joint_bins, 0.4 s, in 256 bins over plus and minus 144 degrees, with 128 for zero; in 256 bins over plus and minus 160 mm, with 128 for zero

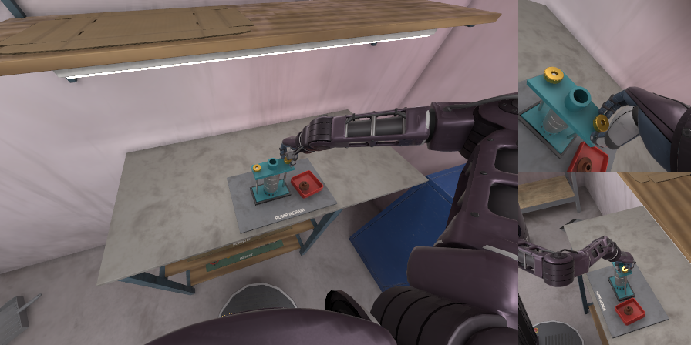R joints 108 51 -125 115 57 -45 63, 510 -159 1090, -1 -1 -100, 96 30 -2, 31, tips 13 18 104, 20 61 106, 5 61 105, -8 34 53, -19 33 47. Torso joints 811. Base. Head -7 52. Camera 125 -13 1525, 62 -7 -78, -12 -99 0

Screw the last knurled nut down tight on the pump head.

124 130 132 119 163 135 71 98 128 128 128 128 128 128 128 128 128 128 128 130 128 128 129 128 128 128 128 128 128
